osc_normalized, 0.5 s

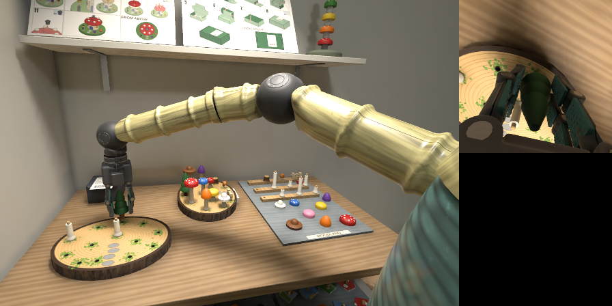R 851 250 86, 0 0 -100, 0 -100 0, 42. Base. Camera 99 239 480, 86 -42 -29, -42 -90 4

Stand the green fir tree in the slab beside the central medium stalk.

[-0.001, 0.002, -0.112, 0.000, 0.000, 0.000, 0.43, 0.000, 0.000, 0.000]
